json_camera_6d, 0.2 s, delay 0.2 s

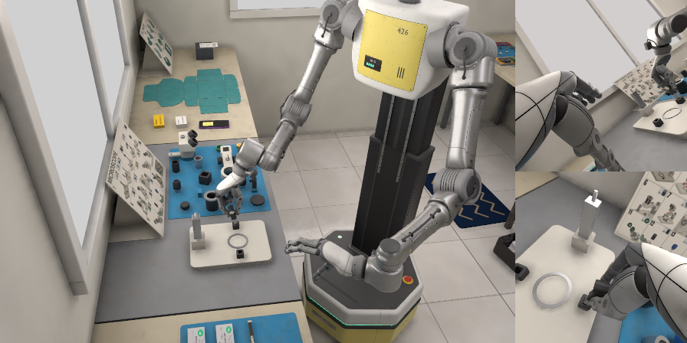R -89 144 1593, 19 89 42, -98 21 1, 4, tips 16 36 134, 17 65 136, 7 49 68, -11 46 60. L 133 252 1289, -70 37 61, 62 75 24, 104, tips 9 10 133, 25 -112 135, 6 -113 135, -11 -113 131. Base. Camera 1891, 1 -81 -59
{"right": {"position": [-0.089, 0.144, 1.593], "rotation": [0.083, 0.412, -0.907, -0.978, 0.209, 0.005], "gripper": 0.004, "thumb": [0.016, 0.036, 0.134], "index": [0.017, 0.065, 0.136], "middle": [0.007, 0.049, 0.068], "ring": [-0.011, 0.046, 0.060]}, "left": {"position": [0.133, 0.252, 1.289], "rotation": [0.368, -0.545, 0.753, 0.615, 0.750, 0.243], "gripper": 0.104, "thumb": [0.009, 0.010, 0.133], "index": [0.025, -0.112, 0.135], "middle": [0.006, -0.113, 0.135], "ring": [-0.011, -0.113, 0.131]}, "base": [0.000, 0.000, 0.000]}

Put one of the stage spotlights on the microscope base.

{"right": {"position": [-0.084, 0.148, 1.592], "rotation": [0.098, 0.479, -0.872, -0.990, 0.134, -0.038], "gripper": 0.000, "thumb": [0.020, 0.052, 0.129], "index": [0.019, 0.048, 0.130], "middle": [0.007, 0.048, 0.068], "ring": [-0.011, 0.046, 0.061]}, "left": {"position": [0.133, 0.252, 1.289], "rotation": [0.368, -0.545, 0.753, 0.616, 0.750, 0.242], "gripper": 0.104, "thumb": [0.009, 0.010, 0.133], "index": [0.025, -0.112, 0.135], "middle": [0.007, -0.113, 0.135], "ring": [-0.011, -0.113, 0.131]}, "base": [0.000, 0.000, 0.000]}
